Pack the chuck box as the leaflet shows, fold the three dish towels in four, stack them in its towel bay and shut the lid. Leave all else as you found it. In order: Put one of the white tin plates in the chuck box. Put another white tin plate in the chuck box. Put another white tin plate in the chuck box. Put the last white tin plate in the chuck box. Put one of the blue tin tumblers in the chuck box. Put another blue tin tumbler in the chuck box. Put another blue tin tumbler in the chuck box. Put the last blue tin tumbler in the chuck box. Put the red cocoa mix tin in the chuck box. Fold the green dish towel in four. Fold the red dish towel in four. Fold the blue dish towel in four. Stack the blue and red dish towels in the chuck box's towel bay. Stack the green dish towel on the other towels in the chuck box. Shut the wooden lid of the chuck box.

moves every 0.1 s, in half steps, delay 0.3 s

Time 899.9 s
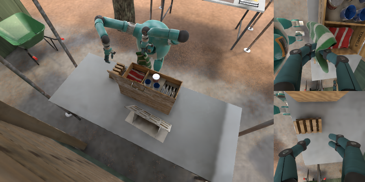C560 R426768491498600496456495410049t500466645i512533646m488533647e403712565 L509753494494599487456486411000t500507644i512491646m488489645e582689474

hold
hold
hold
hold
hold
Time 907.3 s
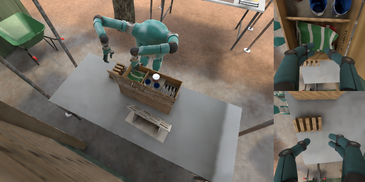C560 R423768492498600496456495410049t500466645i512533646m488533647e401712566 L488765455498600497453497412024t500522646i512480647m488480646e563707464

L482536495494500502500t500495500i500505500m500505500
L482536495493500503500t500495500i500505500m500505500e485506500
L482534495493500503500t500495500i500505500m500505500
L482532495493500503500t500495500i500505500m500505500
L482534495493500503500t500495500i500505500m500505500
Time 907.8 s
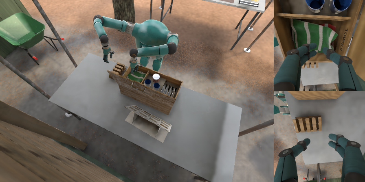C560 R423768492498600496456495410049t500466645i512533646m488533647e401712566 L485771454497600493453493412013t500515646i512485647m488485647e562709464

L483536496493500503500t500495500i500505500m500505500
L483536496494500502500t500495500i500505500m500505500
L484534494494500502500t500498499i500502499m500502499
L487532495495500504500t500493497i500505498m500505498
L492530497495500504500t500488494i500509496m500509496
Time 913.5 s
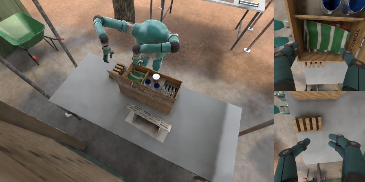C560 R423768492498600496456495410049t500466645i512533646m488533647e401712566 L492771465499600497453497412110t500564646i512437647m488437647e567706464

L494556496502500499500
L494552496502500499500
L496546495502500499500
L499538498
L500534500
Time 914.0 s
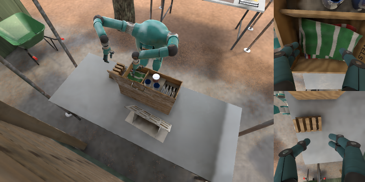C560 R423768492498600496456495410049t500466645i512533646m488533647e401712566 L490786463500600499453500412110t500564646i512437647m488437647e563713461

L498532501
L498530501
L499528498
L499524498
L500520500
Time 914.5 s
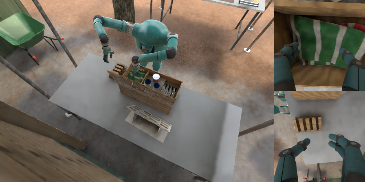C560 R423768492498600496456495410049t500466645i512533646m488533647e401712566 L490797463500600500453500412110t500564646i512437647m488437647e561719459

L501516502
L500514500
L500512500
hold
L500504500
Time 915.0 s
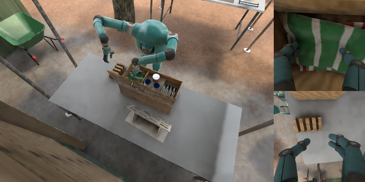C560 R423768492498600496456495410049t500466645i512533646m488533647e401712566 L490803463501600500453500412110t500564646i512437647m488437647e560722458

hold
hold
L500504500m500501500
L500506500t500499500i500501500
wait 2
L496504502500496500500t500499500
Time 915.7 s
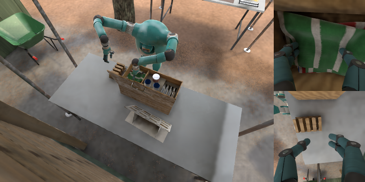C560 R423768492498600496456495410049t500466645i512533646m488533647e401712566 L490805463500600500453500412111t500565646i512436646m488437647e560723458

L494504502500492500500
L493504503500492500500i500502501
L492504506500492500500e491496504
L492504506500492500500e489494505
L491504504500492500500
L491504504500492500500m500502500
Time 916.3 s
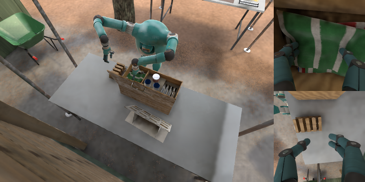C560 R423768492498600496456495410049t500466645i512533646m488533647e401712566 L489805463500600500457500410110t500564645i512436646m488437646e559723458

L491504504500492500500
L494504502501494502500
Lm500501501
hold
hold
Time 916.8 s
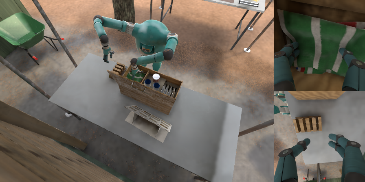C560 R423768492498600496456495410049t500466645i512533646m488533647e400712566 L487805464501600500463500407110t500564645i512437647m488437646e556722459

L498494501
L498482501
L500470500
L504462498i500499500m500499500
L507448497499504498500
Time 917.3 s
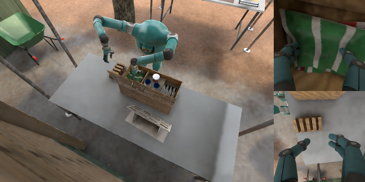C560 R423768492498600496456495410049t500466645i512533646m488533647e400712566 L487804464500600501464501407109t500564645i512438647m488438647e557722459

L509434496499506498500
L511428495500508500500
L514430496500508500500
L519430494498508501500
L523430492496508502500
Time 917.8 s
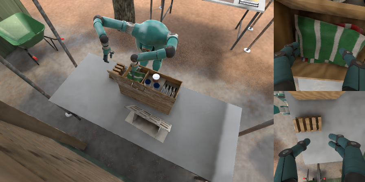C560 R423768492498600496456495410049t500466645i512533646m488533647e400712566 L488790464500600500461500408109t500564645i512437647m488437647e560716461

L525432493496508502500e533466512
L525438493496506502500e532468512
L517462495498504501500
L506488498499502498500
hold
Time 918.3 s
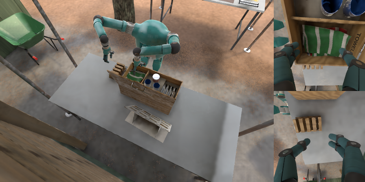C560 R423768492498600495456495410049t500466645i512533646m488533647e400712566 L494771462499600498454498411109t500564645i512437647m488437647e568708463

hold
R501484482493506488500 L519500494
R502470464488512477500t500504500i500497500m500497500 L537498490498500501500
R501464458485514471500t500502500i500498500m500498500 L545498487
R501464456484514472500t500505499i500496499m500496499 L542498486
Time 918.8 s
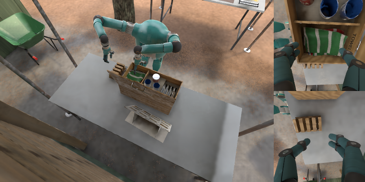C560 R423768492499600495455495411049t500466645i512533646m488533647e400712566 L495768462499600497453497412109t500564645i512437647m488437647e570705464

R499464457484516472500t500499500i500499500m500499500 L542498486
R501466458485516471500t500499500 L542498486498500501500
R501466458485514471500i500501501 L542498486
R501466458484514472500m500501500 L542498486
R501468458484516472500 L542496486498500501500
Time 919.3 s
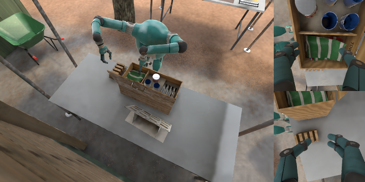C560 R424758480523595480442497419044t500469645i512530646m488530646e400713565 L507767458498600496453496412109t500564645i512437647m488437647e581705463

R501466458484516472500 L543496488
R501466458484514472500e500502496 L543496488e539498509
R503466457484514472500 L542498486
R503466457484514472500 L542498486497500499500
R502468460485516471500 L542500486
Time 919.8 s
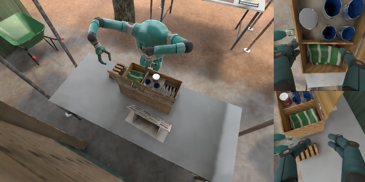C560 R425748468542582462431503428046t500468645i512531647m488531646e400715564 L519767455497600495453494412109t500564645i512437647m488437647e593707464

R501468458485516471500 L542498486498500501500
R503466457484514472500 L542498486
R504466448484514474500 L542496486
R502468440484514474500e499526472 L543496488
R500472430487512480500e502536449 L542498486498500501500
